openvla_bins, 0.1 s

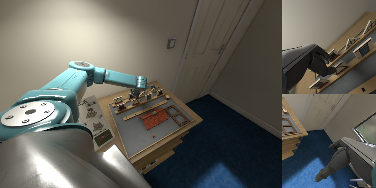R 407 193 248, 0 75 66, 68 -48 55, 96, tips 15 -12 123, 21 106 124, 4 106 125. L -42 18 736, -3 73 69, 48 61 -63, 22, tips 15 -28 124, 21 -65 125, 4 -66 125. Base. Head 43 41. Camera 617, 0 -75 -66

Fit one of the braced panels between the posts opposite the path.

128 128 128 128 128 128 255 128 128 128 128 128 128 128 128 128 128 129 128 128 128 128 58 128 128 128 128 128 128 128 128 128 128 128 128 128 128
